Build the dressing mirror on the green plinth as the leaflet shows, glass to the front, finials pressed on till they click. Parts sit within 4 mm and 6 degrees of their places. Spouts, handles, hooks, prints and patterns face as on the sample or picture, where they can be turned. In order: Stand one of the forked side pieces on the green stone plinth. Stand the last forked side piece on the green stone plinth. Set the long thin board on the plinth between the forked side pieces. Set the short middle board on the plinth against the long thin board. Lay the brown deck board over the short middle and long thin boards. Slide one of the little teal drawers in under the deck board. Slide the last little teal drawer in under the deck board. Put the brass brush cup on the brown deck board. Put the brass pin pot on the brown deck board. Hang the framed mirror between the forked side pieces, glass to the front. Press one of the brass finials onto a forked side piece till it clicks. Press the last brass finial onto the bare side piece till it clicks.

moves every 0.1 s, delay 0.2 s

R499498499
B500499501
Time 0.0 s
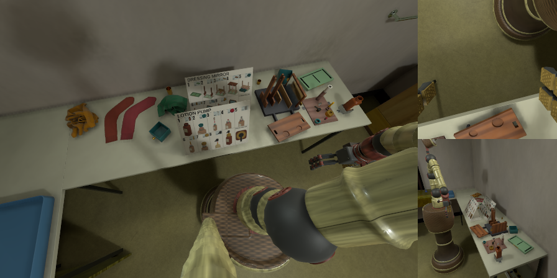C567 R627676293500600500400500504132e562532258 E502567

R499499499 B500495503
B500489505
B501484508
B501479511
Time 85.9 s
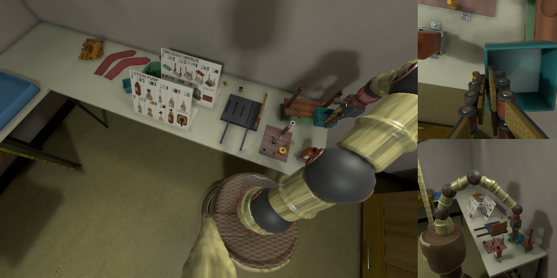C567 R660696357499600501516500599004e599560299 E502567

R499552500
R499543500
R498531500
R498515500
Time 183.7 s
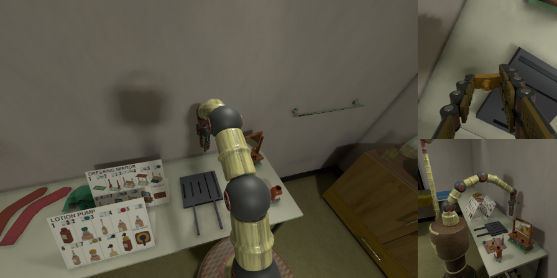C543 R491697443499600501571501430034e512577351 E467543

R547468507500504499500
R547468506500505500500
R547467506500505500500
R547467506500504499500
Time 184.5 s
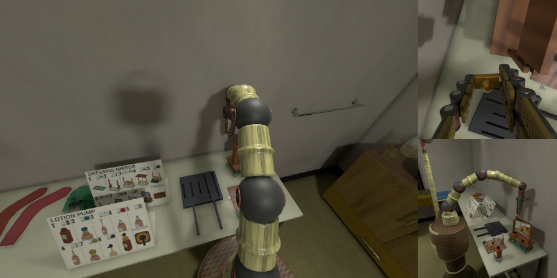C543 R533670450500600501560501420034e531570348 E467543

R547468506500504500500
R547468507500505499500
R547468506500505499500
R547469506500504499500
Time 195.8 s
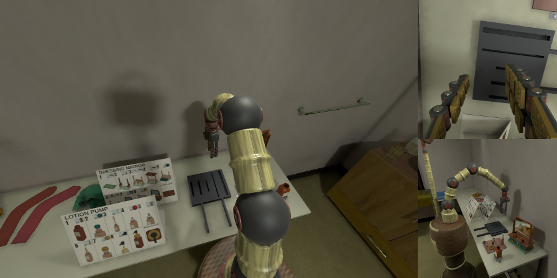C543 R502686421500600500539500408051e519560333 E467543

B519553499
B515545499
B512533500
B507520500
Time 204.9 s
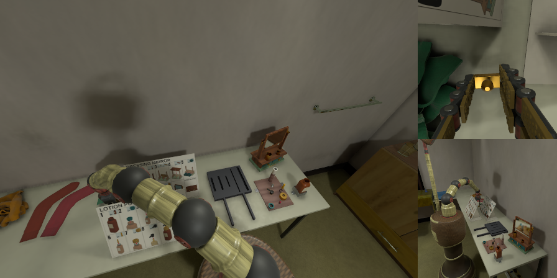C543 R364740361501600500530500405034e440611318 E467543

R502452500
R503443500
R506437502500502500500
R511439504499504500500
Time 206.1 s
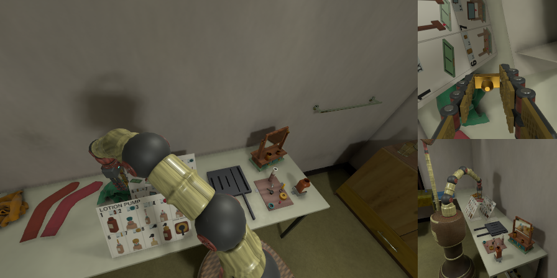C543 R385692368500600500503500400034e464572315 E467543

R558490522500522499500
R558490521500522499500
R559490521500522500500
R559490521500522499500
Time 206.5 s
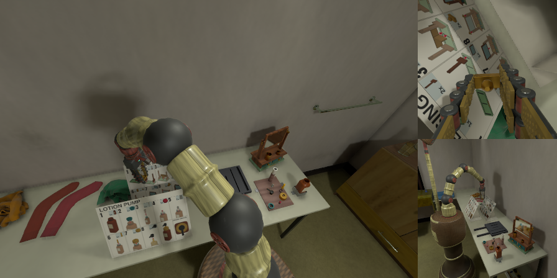C543 R409689377500600499471499404034e478564317 E467543

R558490522500522499500
R557490522500522499500
R558491522500522499500
R558490522500522499500
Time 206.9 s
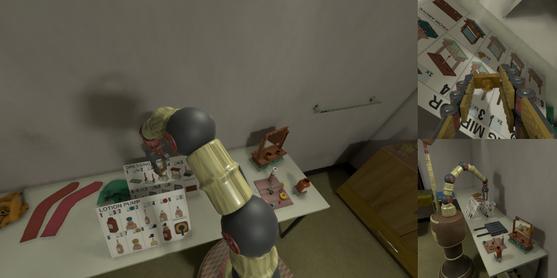C543 R435684387499600499439499421034e490558318 E467543

R558490522500522499500
R558490521500522499500
R558490522501522499500
R558490522501522499500
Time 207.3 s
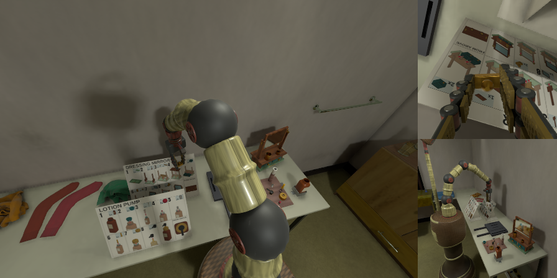C543 R459681396499600499417498445034e502554319 E467543

R558491521500522499500
R558491521500521499500
R557491522500521499500
R557490522500522499500
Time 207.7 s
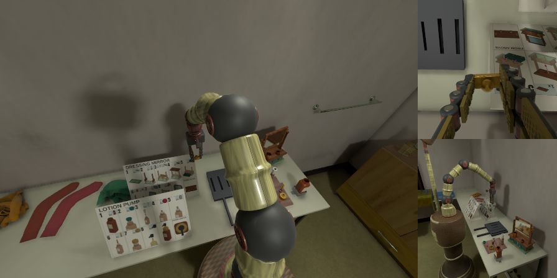C543 R483677405499600499403498474034e512552321 E467543

R557489521500522499500
R557490521501522499500
R556490521501522499500
R556490520500522499500
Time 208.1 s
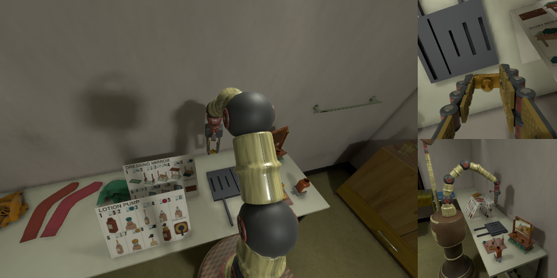C543 R507674414498600499400498506034e521553324 E467543

R556490521500522499500
R556491521500522499500
R556490521501521499500
R555490520501521499500
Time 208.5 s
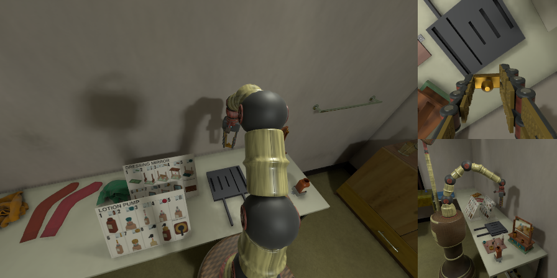C543 R531671423498600499407499538034e530555329 E467543

R555490519501522499500
R556491520500522499500
R556493521500522499500
R555499521500521499500
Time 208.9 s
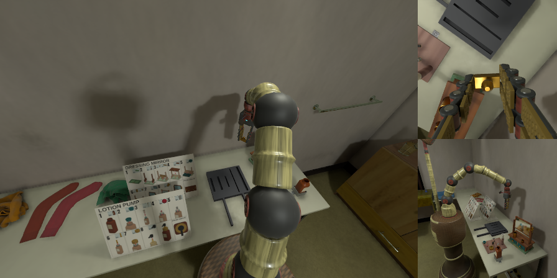C543 R555667432498600500424499565034e540559335 E467543

R551511518501520499500
R543522515501517499500
R526528508501510499500
R510525502501504499500
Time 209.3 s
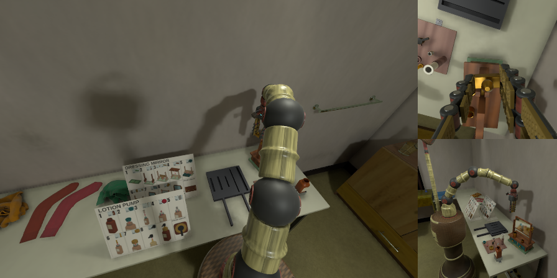C543 R578668441498600500448499585034e551569344 E467543

R499514498
R497503498
hold
hold
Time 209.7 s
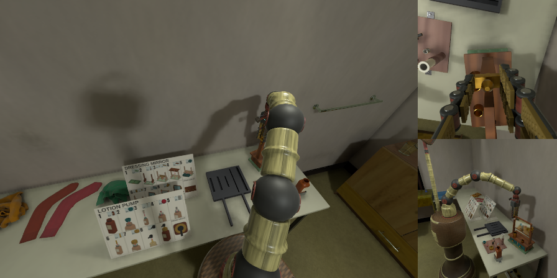C543 R585679443499600500456499590034e554575347 E467543

hold
hold
R498498497
hold
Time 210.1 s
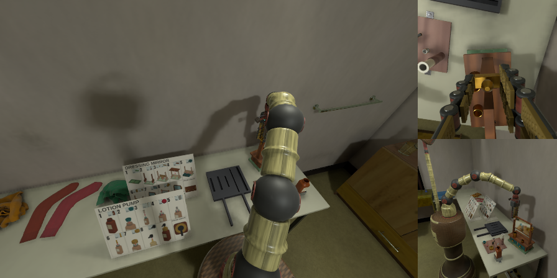C543 R585679444499600500456499590034e555575348 E467543

hold
hold
hold
hold
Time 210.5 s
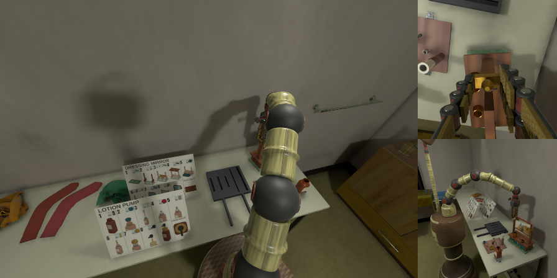C543 R585679443499600501456499590034e555575348 E467543

R501498499
R503499500
R505500501
R505501501
R504501500
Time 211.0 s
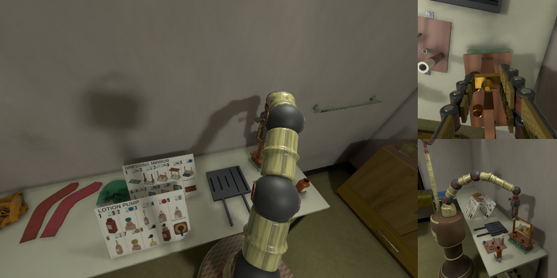C543 R585679444499600500456499590034e555575348 E467543

R504500500
R505499501
R505500501
R503502500
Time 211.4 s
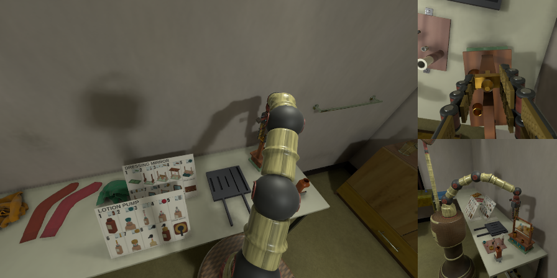C543 R587680445499600500456499590034e556577349 E467543

R501503498
R499503498
R499503498
R499504498
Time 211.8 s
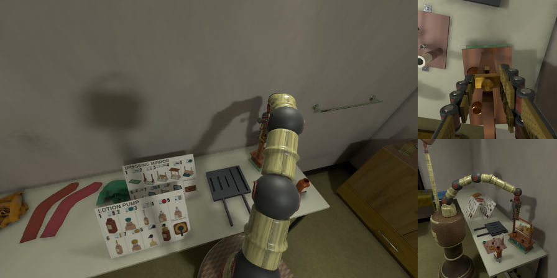C543 R589682445499600500456499590034e557579350 E467543

R500504498
hold
R499498498
R499498498
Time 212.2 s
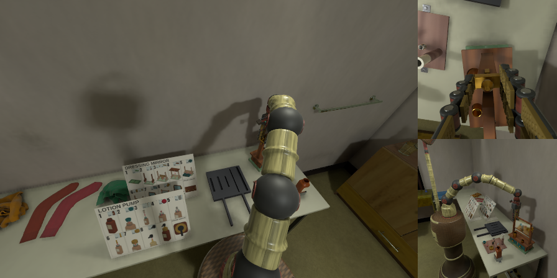C543 R589684445499600500456499590034e557579351 E467543

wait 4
R500500498
R500502498
R500505498
R500507498
R499509498
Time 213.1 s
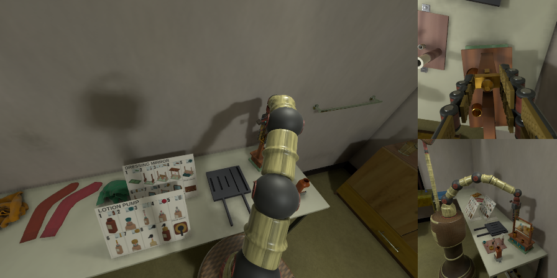C543 R589684446499600501456499590034e557580351 E467543

R499511498
R499514498
R499516498
hold
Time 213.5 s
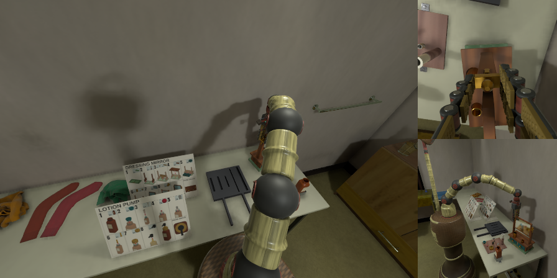C543 R589684447499600501456499590034e557580353 E467543

hold
hold
hold
R498510497
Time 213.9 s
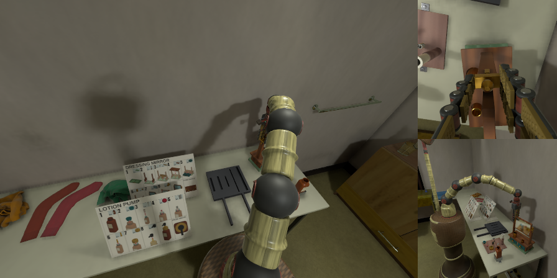C543 R590684448499600501456499590034e558581354 E467543

R498506497
R498502497
R498500497
R499499497
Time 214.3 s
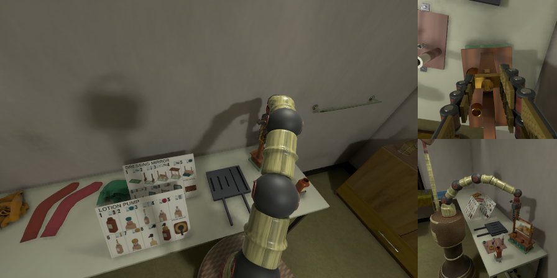C543 R589684447499600500456499590034e558581353 E467543

hold
hold
R499499498
R499499498500500500512
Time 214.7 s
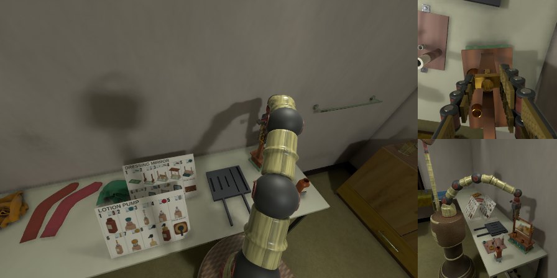C543 R589684446499600500456499590034e557580351 E467543

hold
hold
hold
hold
hold
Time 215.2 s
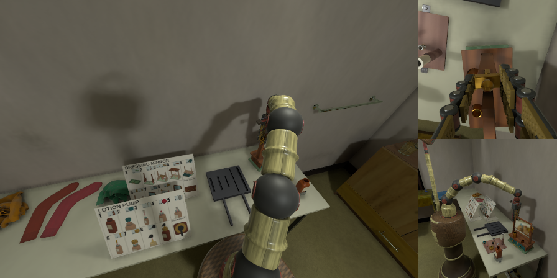C543 R589684446499600500456499590036e557580351 E467543

R500495498
R500486498
R500475498
R500465498
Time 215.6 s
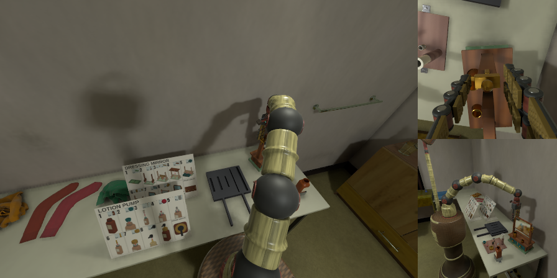C543 R589684445499600500456499590046e557580351 E467543

R500460497
R503458492
R507461485500500500524
R514474472
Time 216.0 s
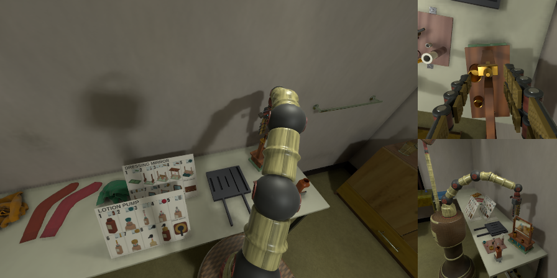C543 R589669445499600500456499590046e556575348 E467543

R519487460
R522495453
R521495455
R517496464
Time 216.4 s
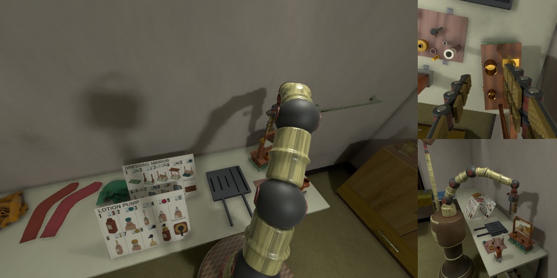C543 R595661432499600501456499590046e557566339 E467543

R512497474
R506499486
hold
hold
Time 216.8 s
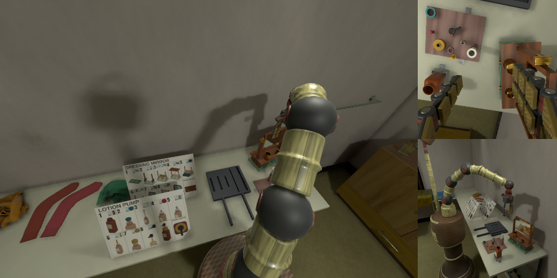C543 R602660420499600501456499590070e558559330 E467543

hold
hold
hold
R500497497
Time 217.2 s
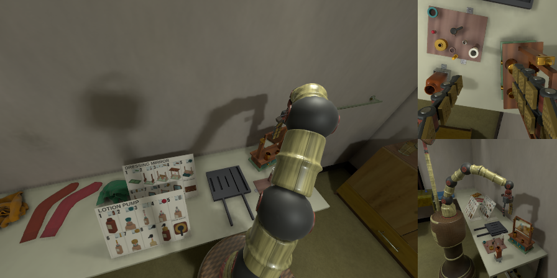C543 R602660419499600500456499590070e558558329 E467543

R500497497
hold
hold
hold
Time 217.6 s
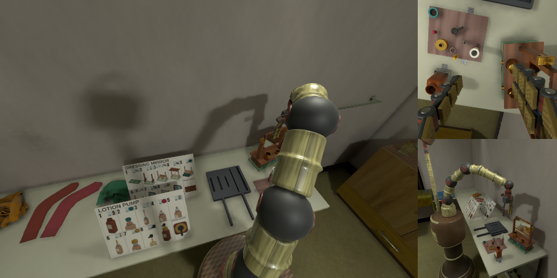C543 R602660419499600500456499590070e558558328 E467543

hold
hold
hold
hold
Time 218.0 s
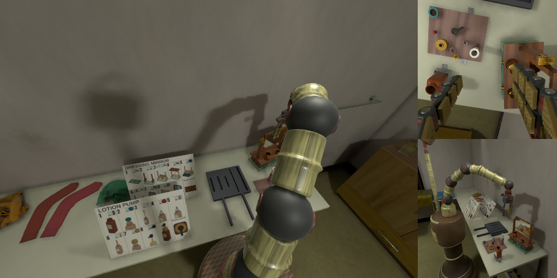C543 R602660419499600500456499590070e558558328 E467543

hold
hold
hold
hold
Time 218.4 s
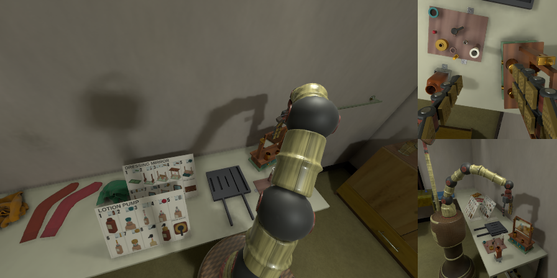C543 R602660419499600500456499590070e558558328 E467543

done
